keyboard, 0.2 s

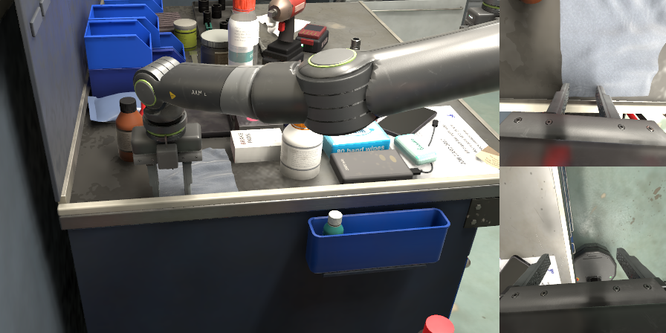R 549 504 1227, 0 100 0, 99 0 15, 110. L -121 581 809, 2 100 7, 99 -3 11, 43. Camera 1496, 1 55 84, 100 -3 0

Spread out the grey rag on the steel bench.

L> d7 f1 z17
